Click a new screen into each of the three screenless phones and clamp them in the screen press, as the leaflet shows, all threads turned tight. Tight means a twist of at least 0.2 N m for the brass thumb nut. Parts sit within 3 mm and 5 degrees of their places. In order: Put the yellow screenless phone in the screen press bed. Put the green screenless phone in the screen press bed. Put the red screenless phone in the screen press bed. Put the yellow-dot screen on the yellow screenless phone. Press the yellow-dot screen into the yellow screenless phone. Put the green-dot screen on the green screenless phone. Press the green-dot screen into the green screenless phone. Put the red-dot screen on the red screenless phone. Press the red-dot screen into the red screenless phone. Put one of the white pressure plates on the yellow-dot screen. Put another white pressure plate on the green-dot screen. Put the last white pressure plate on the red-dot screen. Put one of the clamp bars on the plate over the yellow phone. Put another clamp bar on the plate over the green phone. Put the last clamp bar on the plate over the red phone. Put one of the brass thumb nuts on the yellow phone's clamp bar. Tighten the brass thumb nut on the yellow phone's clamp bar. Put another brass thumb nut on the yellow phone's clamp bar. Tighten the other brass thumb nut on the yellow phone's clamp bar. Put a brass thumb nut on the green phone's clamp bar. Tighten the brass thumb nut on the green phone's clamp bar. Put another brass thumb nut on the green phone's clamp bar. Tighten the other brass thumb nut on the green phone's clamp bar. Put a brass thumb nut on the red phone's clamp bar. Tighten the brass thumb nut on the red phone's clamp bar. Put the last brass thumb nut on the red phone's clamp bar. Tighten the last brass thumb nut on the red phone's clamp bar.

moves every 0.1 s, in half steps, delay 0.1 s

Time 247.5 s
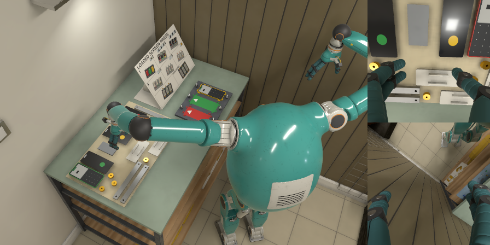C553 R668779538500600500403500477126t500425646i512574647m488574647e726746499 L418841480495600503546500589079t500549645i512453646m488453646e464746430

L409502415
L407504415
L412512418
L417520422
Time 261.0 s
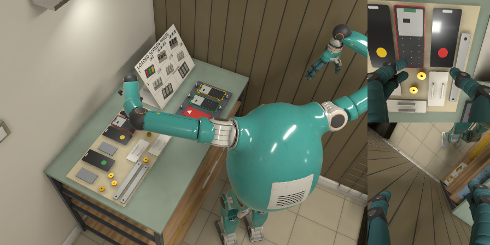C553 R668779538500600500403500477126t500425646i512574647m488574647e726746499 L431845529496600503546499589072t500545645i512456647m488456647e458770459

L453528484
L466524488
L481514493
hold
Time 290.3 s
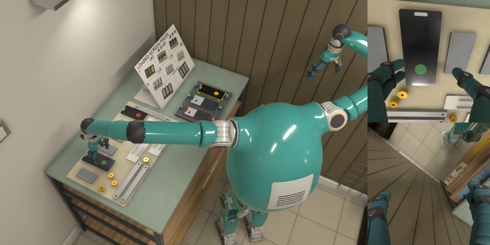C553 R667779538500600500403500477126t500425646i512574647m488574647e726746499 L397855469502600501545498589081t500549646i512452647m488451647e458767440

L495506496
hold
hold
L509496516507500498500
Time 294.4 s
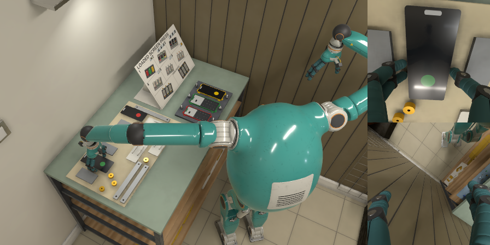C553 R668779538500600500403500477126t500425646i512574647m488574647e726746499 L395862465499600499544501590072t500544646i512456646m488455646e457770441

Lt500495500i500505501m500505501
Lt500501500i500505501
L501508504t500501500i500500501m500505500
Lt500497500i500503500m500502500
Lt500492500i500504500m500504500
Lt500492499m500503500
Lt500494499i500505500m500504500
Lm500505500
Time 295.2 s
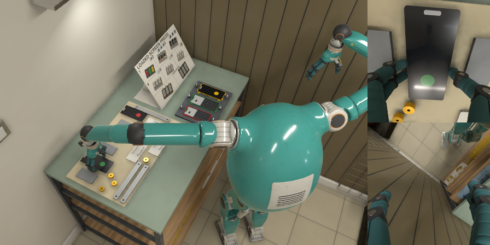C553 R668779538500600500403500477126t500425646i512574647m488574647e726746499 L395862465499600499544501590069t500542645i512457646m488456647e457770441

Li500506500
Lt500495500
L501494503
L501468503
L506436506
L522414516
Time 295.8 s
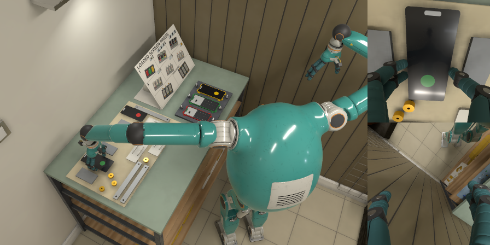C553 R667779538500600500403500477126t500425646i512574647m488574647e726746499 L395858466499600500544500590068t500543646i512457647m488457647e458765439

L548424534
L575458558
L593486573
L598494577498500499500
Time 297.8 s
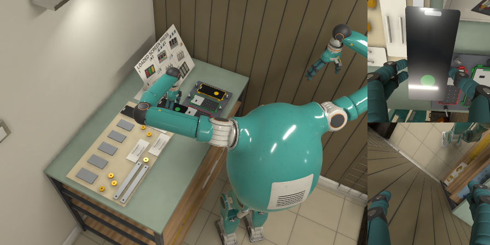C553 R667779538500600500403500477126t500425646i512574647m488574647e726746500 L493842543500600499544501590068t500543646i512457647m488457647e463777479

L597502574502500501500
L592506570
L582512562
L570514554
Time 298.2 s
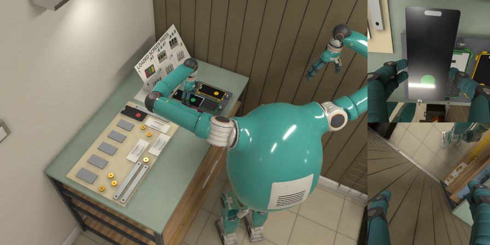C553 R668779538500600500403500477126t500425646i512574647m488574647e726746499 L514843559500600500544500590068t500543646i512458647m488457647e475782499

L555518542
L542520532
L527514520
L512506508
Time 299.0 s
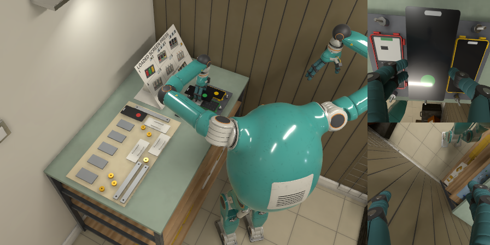C553 R667779538500600500403500477126t500425646i512574647m488574647e726746499 L526847568500600500544500590068t500543646i512457647m488457647e484786507

L529518485499500502500
L534520480
L531520483499502502500
L520528490
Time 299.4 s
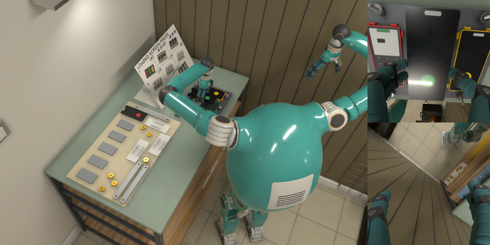C553 R668779538500600500403500477126t500425646i512574647m488574647e726746499 L531850565499600500544501590068t500543646i512457647m488457647e485788508

L508536496
L500532500
L500524500
L500514500
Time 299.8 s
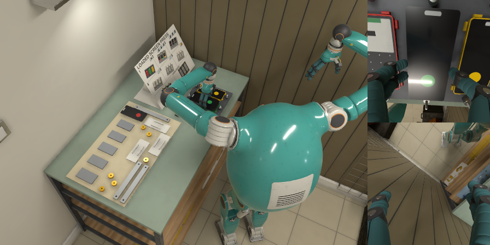C553 R667779538500600500403500477126t500425646i512574647m488574647e726746499 L533857564499600499545501589068t500543646i512458647m488457647e486791508

L500510500
hold
hold
hold
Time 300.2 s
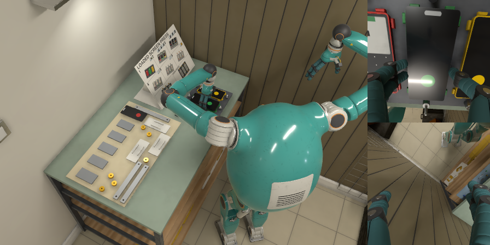C553 R667779538500600500403500477126t500425646i512574647m488574647e726746499 L533859564499600499545501589068t500543646i512457647m488457647e487792508

Lt500497500i500502500m500502500
Lt500499500i500500501m500500501
Lt500502500i500498500m500498500
Lt500503500i500498500m500498500
hold
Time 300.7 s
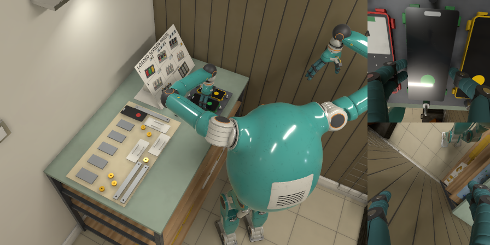C553 R667779538500600500403500477126t500425646i512574647m488574647e726746499 L533859564499600499545501589071t500544646i512456647m488455647e487792508

Lt500502500
hold
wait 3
L500488500t500492500i500508500m500508500
L500478500t500488500i500512500m500512500
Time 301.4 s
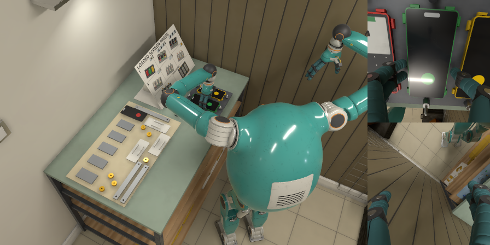C553 R667779538500600500403500477126t500425646i512574647m488574647e726746499 L533859564499600499545501589074t500546646i512455647m488455647e486792508

L497484501501500498500t500488500i500512500m500511500
L493496502502502494500t500497499i500502499m500502499
L492502504t500491499i500507499m500507499
L492502504t500497500i500502500m500502500
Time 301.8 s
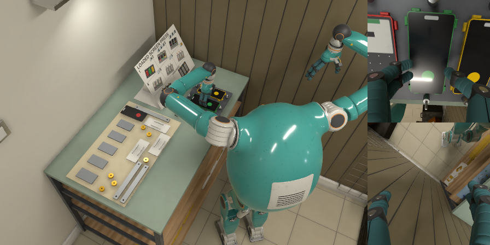C553 R668779538500600500403500477126t500425646i512574647m488574647e726746499 L532856565501600500546499589053t500535645i512466646m488465647e485791507

L494502504t500492499i500507499m500507499
L494504504t500502500i500499500m500500501
L495508502m500499500
L498512499
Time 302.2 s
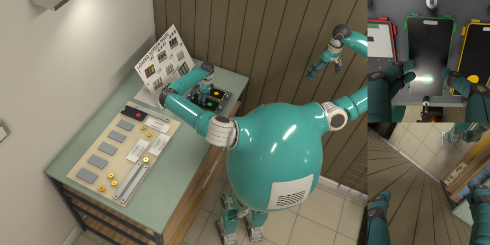C553 R668779538500600500403500477126t500425646i512574647m488574647e726746499 L531857566501600501546499589044t500530645i512470646m488469647e485791507

L500516500m500499500
L500518500
L500520500
L500524500i500500501
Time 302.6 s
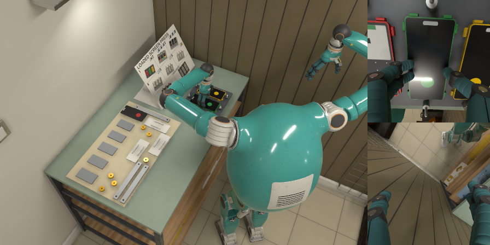C553 R668779538500600500403500477126t500425646i512574647m488574647e726746499 L531859566501600501546499589048t500533645i512468646m488467646e485792507

Lm500501501
hold
L498522499501500498500t500501501i500501502
hold
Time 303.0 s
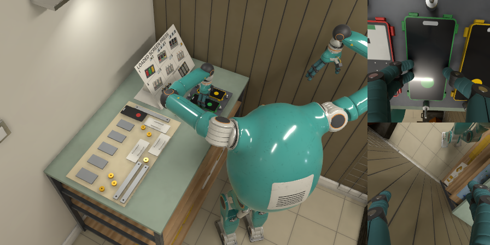C553 R668779538500600500403500477126t500425646i512574647m488574647e726746499 L531859566500600499546500589048t500533645i512467646m488467646e486792507

L499516497t500506501i500495502m500496502
L499494497t500516500i500486502m500486502
L497464497t500518499i500483501m500483501
L481426489t500509499i500485500m500485500
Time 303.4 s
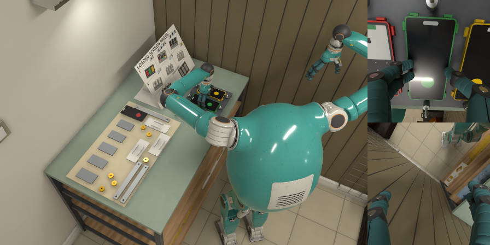C553 R668780539500600500403500477126t500425646i512574647m488574647e726746500 L531858565501600499546501589065t500542646i512461648m488460648e485791507

L462408476t500501500i500496499m500497499
L431434455i500502499m500502499
L405468439
L393482431t500499500
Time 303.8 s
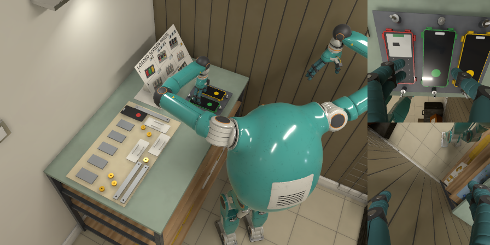C553 R668779538500600500403500477126t500425646i512574647m488574647e726746499 L520842558501600501546499589076t500547645i512454647m488454647e473782495

L393482431m500501500
L395482432
L392484433
L391486437
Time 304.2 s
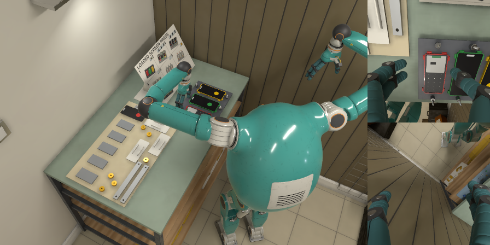C553 R668779538500600500403500477126t500425646i512574647m488574647e726746499 L496838543501600501546499589074t500546645i512455646m488455647e461774473

L388492444
L382500461
L377510483501500498500e495480460
L380524509e499502496
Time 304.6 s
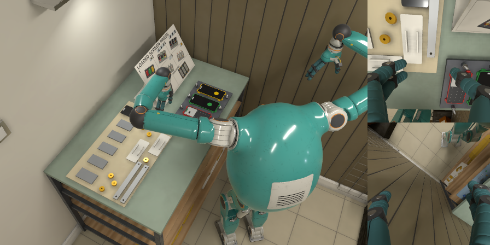C553 R668779538500600500403500477126t500425646i512574647m488574647e726746499 L471837532502600501546499589074t500546645i512455646m488455647e458767458

L383534531e503526529
L393546541
L402550544
L418548541
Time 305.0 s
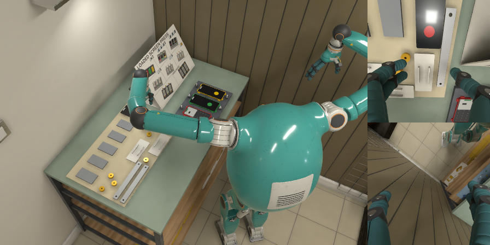C553 R667779538500600500403500477126t500425646i512574647m488574647e726746499 L446845538503600501546498589074t500546645i512455646m488455647e459775467

L435546535
L451542525
L466534518
L482520511
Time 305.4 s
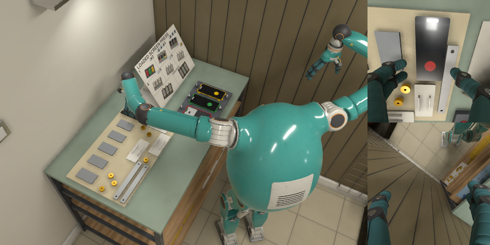C553 R667779538500600500403500477126t500425646i512574647m488574647e726746499 L432854544502600501546498589074t500546645i512455646m488455647e463783478

hold
hold
hold
L511502523508498496500
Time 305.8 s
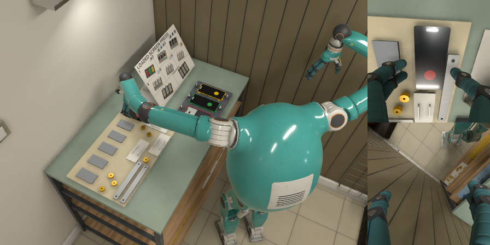C553 R668779538500600500403500477126t500425646i512574647m488574647e726746499 L431855545502600501546498589074t500546645i512455646m488455647e464783479

L523502544513498492500
L530502553516498491500
L527504550517500493500
L517514531
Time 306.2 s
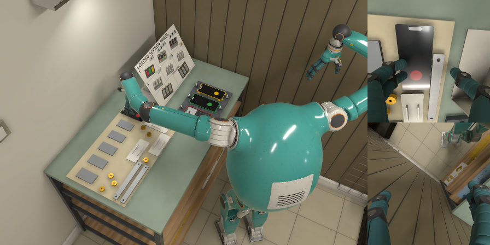C553 R668779538500600500403500477126t500425646i512574647m488574647e726746499 L435856554507599511545488589074t500546645i512455646m488455647e466785483

L506526508
L498520495
L494508487
L488506475
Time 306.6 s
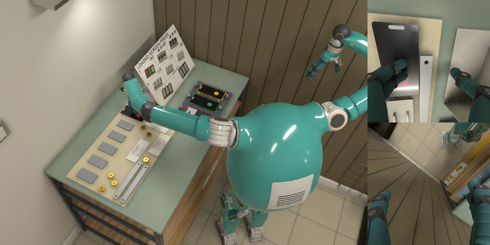C553 R668779538500600500403500477126t500425646i512574647m488574647e726746499 L436859556507599513545485588073t500546645i512456646m488456647e466787483

L484502467501500498500
L485490476
L492478487500500500500i500498501m500498500
L489480482492500504500
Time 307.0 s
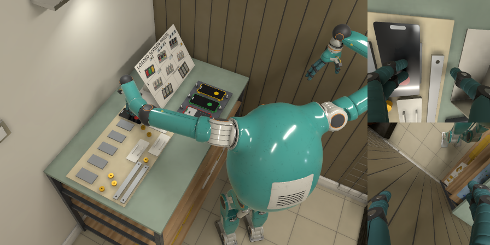C553 R667779538500600500403500477126t500425646i512574647m488574647e726746499 L434858551508599514545484588073t500546645i512456646m488456647e464785478

L483490464485500507500
L477498456482500511500
L478502459482500509500
L488502475488500504500
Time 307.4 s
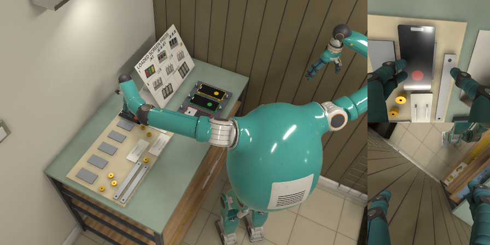C553 R668779538500600500403500477126t500425646i512574647m488574647e726746499 L430855543502600503545497589074t500546645i512455647m488455647e463783476

hold
L500498500499500502500
L500500500
hold
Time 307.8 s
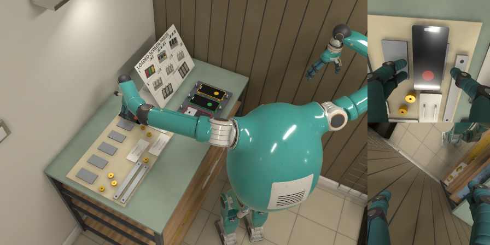C553 R668779538500600500403500477126t500425646i512574647m488574647e726746499 L429855541500600500545500589074t500546645i512455647m488455647e463783476

hold
hold
L500510500
L500518500501500498500
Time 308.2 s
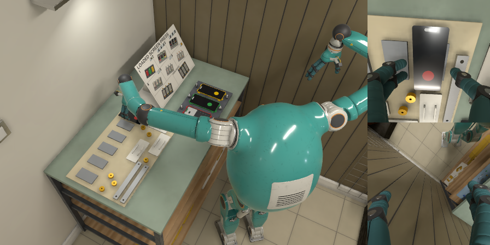C553 R668779538500600500403500477126t500425646i512574647m488574647e726746499 L429856541500600500545500589074t500546645i512455647m488455647e463783476

L500518500
L500514500
L502516501
L502518501
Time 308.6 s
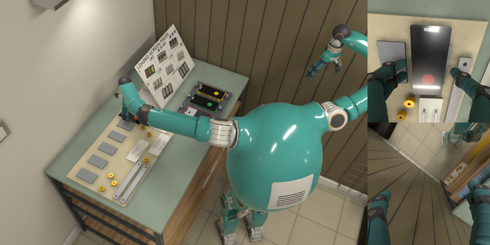C553 R667779538500600500403500477126t500425646i512574647m488574647e726746499 L429860541501600500545500589074t500546645i512455647m488455647e463785477

L500516500
L500512500i500501500
L500512500
hold
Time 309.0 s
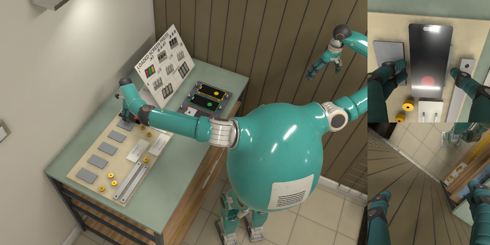C553 R668779538500600500403500477126t500425646i512574647m488574647e726746499 L429861541500600499545501589074t500546645i512455646m488455646e464786478

hold
L499504502495502502500
L501496504488502504500
L502494505487500506500
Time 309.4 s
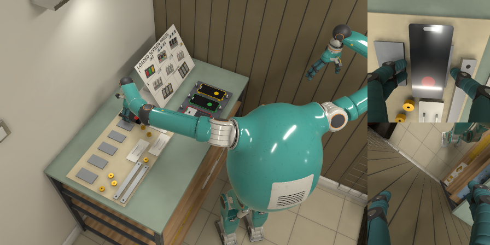C553 R667779538500600500403500477126t500425646i512574647m488574647e726746499 L429861541498600494546506589074t500546645i512455647m488455646e465786481

L502494505490500505500
L502500505
L506500508497500501500
L505500510
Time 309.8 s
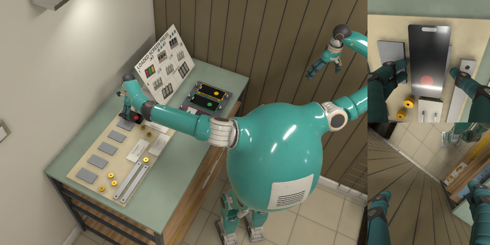C553 R668779538500600500403500477126t500425646i512574647m488574647e726746499 L430860542495599489545512589073t500545645i512456647m488455646e467786485

L506502513
L504500508
L500494500
L498482495499500502500
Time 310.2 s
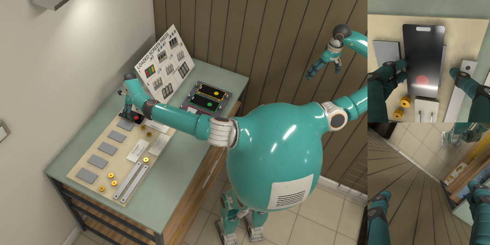C553 R668779538500600500403500477126t500425646i512574647m488574647e726746499 L430860544495599489545512588073t500545645i512456647m488455646e468786486

L493474489497500503500
L488480475
L480490461497500501500
L476496453
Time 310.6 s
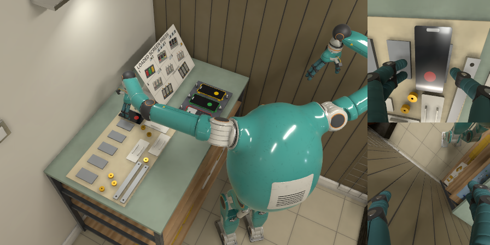C553 R668779538500600500403500477126t500425646i512574647m488574647e726746499 L428856538494599487545515588073t500546645i512456647m488455646e465783481

L477498456497500501500
L486512474
L496526492
L503522503
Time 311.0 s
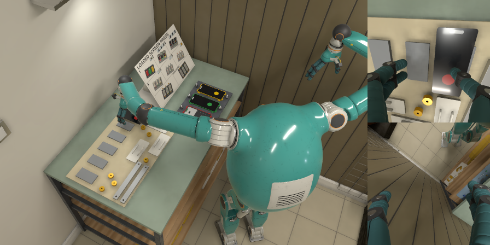C553 R668779538500600500403500477126t500425646i512574647m488574647e726746499 L425858532493599486545516588073t500546645i512456647m488455646e463783477

L504508508
L505504510
L507502515
L506490513498500499500t500503500
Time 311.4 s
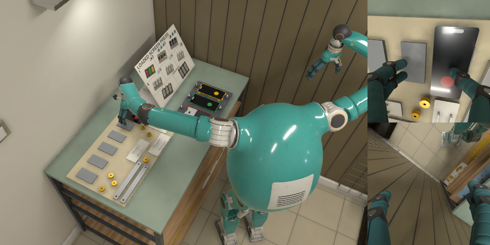C553 R668779538500600500403500477126t500425646i512574647m488574647e726746499 L425859534493599486545515588071t500544645i512456647m488455646e464784478

L504476508501500498500t500504500
L508478513508500496500t500501500
L514492526515500493500
L516500533518500491500
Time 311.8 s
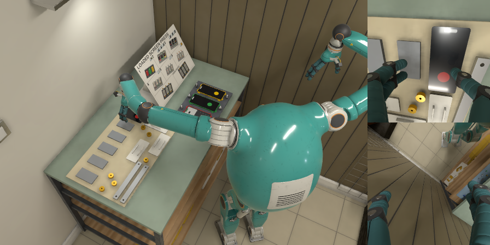C553 R668779538500600500403500477126t500425646i512574647m488574647e726746499 L428855538496600492545509589074t500546645i512456647m488455646e463782478

L517500531516500491500
L511500518511500493500
hold
L499500502
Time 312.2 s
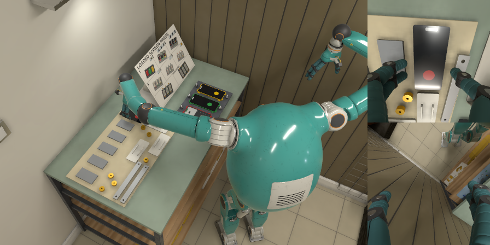C553 R668779538500600500403500477126t500425646i512574647m488574647e726746499 L430855543501600500545500589074t500546645i512456647m488455646e463783478

hold
L500502500t500499500m500501500
L502512501t500495500i500503500m500504500
L502524501t500499500i500501500m500501500
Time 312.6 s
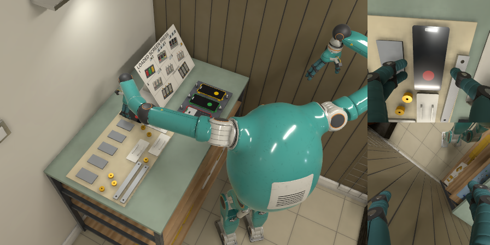C553 R668779538500600500403500477126t500425646i512574647m488574647e726746499 L430856543501600500545500589072t500545645i512456647m488456646e463784478

L502524501t500495500i500504500m500504500
L499516502t500501500i500500499m500499500
L500514500i500499500m500499500
L500518500m500499500
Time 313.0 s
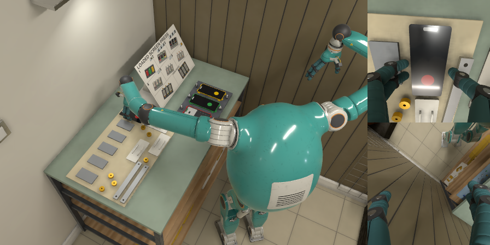C553 R668779538500600500403500477126t500425646i512574647m488574647e726746499 L430861543501600500545500589069t500543645i512458646m488457646e464786479

L500516500i500499500
L500512500
hold
hold
hold
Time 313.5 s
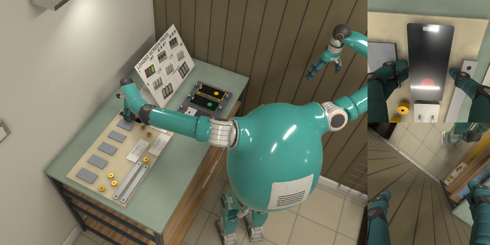C553 R668779538500600500403500477126t500425646i512574647m488574647e726746499 L430863543500600500545500589070t500544645i512457646m488457646e465787480

Lt500496500i500505500m500504500
Lt500495500m500505500
Lt500495500i500505500m500505500
Lt500495500i500505500m500505500
Lt500495500m500505500
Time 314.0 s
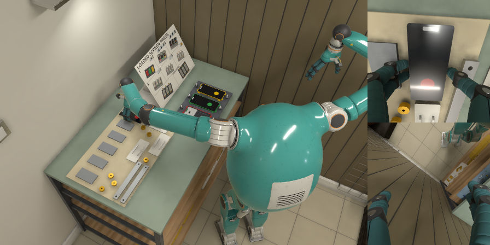C553 R668779538500600500403500477126t500425646i512574647m488574647e726746499 L430863543500600499545501589063t500539645i512459646m488459646e465787480

L501504503t500501500i500505500m500501500
L501506503t500499500i500501500
Lt500495499i500504500m500504500
Lt500494499i500505500m500505500
L501508503
Li500506500m500506500
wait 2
L502480501
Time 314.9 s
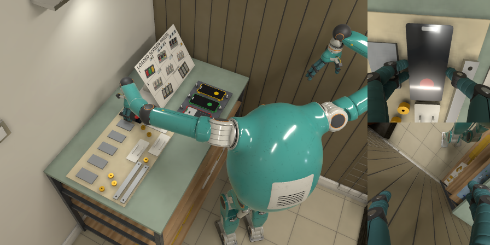C553 R668779538500600500403500477126t500425646i512574647m488574647e726746499 L430863543500600499545501589062t500538645i512458646m488459646e465787480

L504452499
L515420495502500501500
L538414488
L574438477
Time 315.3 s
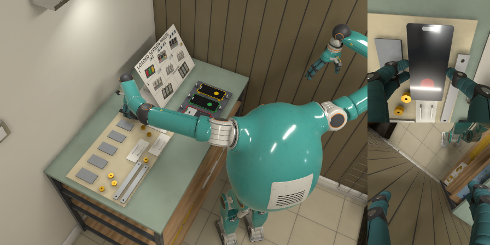C553 R667779538500600500403500477126t500425646i512574647m488574647e726746499 L433851542500600500545500589061t500538645i512460646m488460646e461779473

L604476469
L618492465
L621494464
L623494464
